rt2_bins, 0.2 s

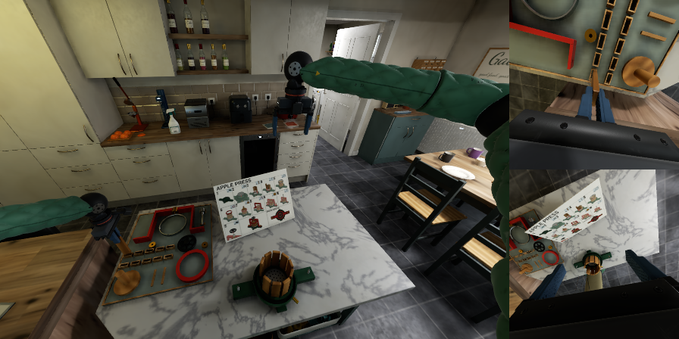R 761 -205 571, 0 0 -100, 0 -100 0, 110. L 668 536 148, 0 0 -100, -99 -13 0, 9. Base. Camera 154 -6 824, 82 -9 -56, -10 -99 0

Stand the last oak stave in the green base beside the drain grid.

0 128 128 128 128 128 128 0 118 100 149 128 128 147 255 128 128 128
